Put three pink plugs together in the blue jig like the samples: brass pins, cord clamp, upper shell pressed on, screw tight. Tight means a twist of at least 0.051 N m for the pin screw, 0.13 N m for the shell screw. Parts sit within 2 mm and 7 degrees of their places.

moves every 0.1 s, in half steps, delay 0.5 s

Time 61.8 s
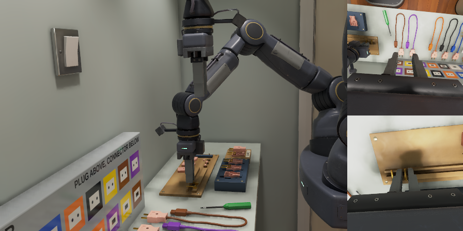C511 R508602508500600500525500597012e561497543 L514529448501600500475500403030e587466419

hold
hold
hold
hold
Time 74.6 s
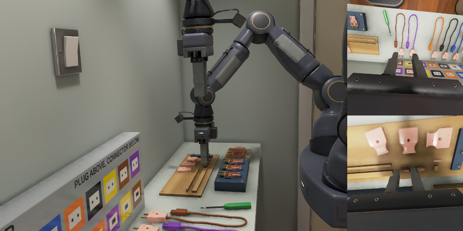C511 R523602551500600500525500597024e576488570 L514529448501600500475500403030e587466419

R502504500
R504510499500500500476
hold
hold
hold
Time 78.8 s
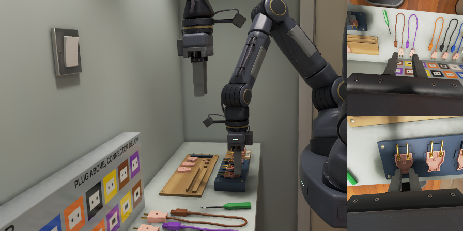C511 R545597509500600500525500597016e579479547 L514529448501600500475500403030e587466419

hold
R502504502500500500510
R502500502500500500506
hold
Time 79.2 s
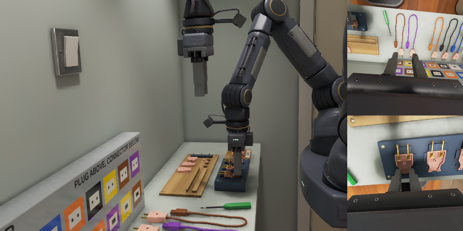C511 R545597509500600500525500597016e579479547 L514529448501600500475500403030e587466419

hold
hold
hold
hold
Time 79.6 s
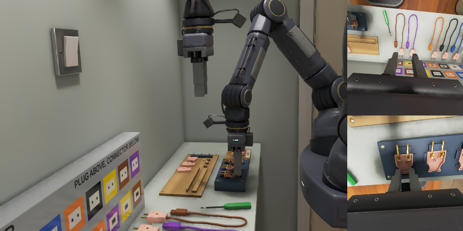C511 R545597509500600500525500597016e578479548 L514529448501600500475500403030e587466419

hold
R500484502
R497470507
R493472524
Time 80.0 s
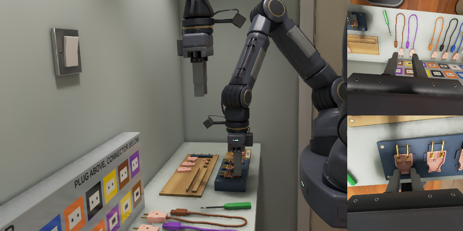C511 R545597509500600500525500597022e578479548 L514529448501600500475500403030e587466419

R485484544500502500503
R476494569500504500500
R470498585500506500500
R466498594
R464498596500504500503
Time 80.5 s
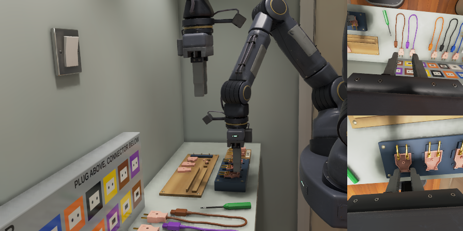C511 R544593511500600500525500597022e581478550 L514529448501600500475500403030e587466419

R466500596500506500500
R466500596500506502500
R468500593500506502500
R467504589500506500500
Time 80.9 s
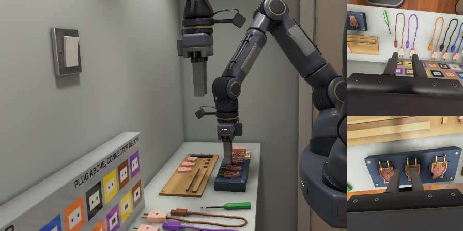C511 R537592528500600500528500596025e583478560 L514529448501600500475500403030e587466419

R474522569
R483538551
R491540525
R498534509500502502500
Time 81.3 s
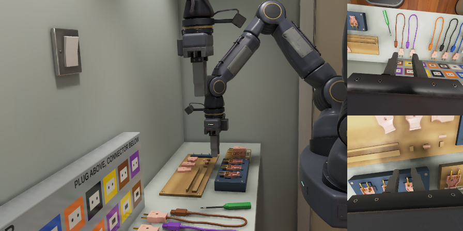C511 R530593549500600499532501595025e584481569 L514529448501600500475500403030e587466419

R502520500
hold
hold
hold
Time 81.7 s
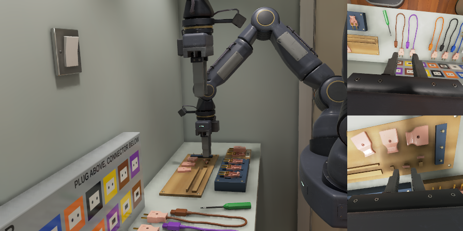C511 R526599560500600499533501594025e581486573 L514529448501600500475500403030e587466419

hold
R502504500
R504510499502500500475
hold
R502502498
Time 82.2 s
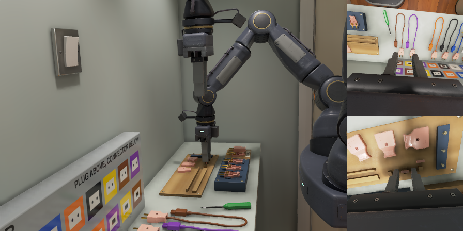C511 R526602560500600499534501594025e579487573 L514529448501600500475500403030e587466419

hold
hold
hold
hold
hold
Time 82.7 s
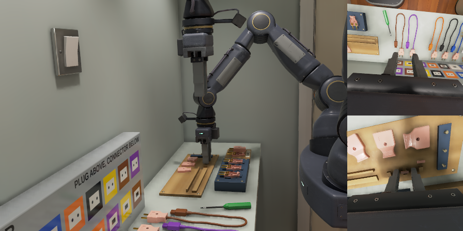C511 R526603560500600500534500594017e578488573 L514529448501600500475500403030e587466419

R502478500
R505458495
R516444480
R530452461500496500500
R545468435500494500500
R557488416500494500500e517476476
R565496406500492500500
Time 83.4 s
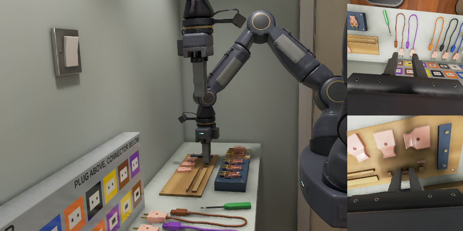C511 R526601560500600500534500594016e581485572 L514529448501600500475500403030e587466419

R564498408500492498500
R559500415500492498500
R549502428498494500500
R536504451498496500500
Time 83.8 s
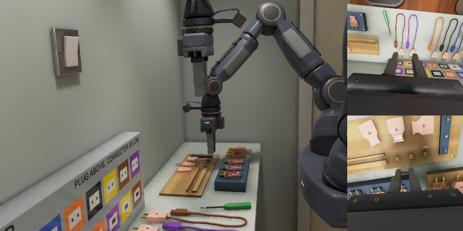C511 R533593549500600500531500595016e587479568 L514529448501600500475500403030e587466419

R521508475
R508508490
R503506497
hold
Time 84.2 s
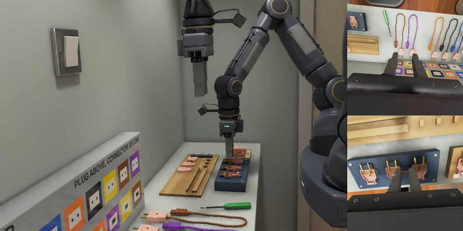C511 R545593530500600501526499597016e588475560 L514529448501600500475500403030e587466419

hold
hold
hold
hold
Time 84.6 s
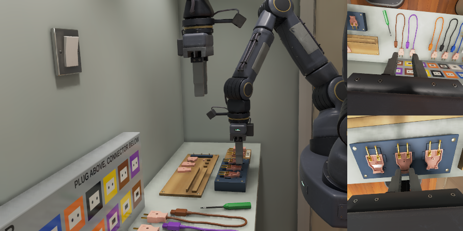C511 R549594525500600500525500597016e587475558 L514529448501600500475500403030e587466419

R500504500
R500508500
R502508502
R502508502
R502506500
R502506500
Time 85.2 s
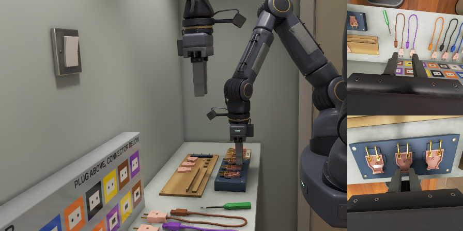C511 R549595525500600500525500597016e586476558 L514529448501600500475500403030e587466419

R502506500
R502506502
R502508502
hold
